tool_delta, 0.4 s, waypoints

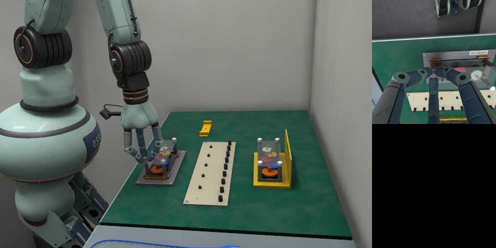R -140 403 786, 0 100 0, 70 0 72, 8, tips 0 -13 146, 9 5 147, -11 6 146. Base. Camera 475, -3 38 92, 100 8 0

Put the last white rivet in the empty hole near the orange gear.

R500500504500500500492t500503499i496498498m503498498 B500500500
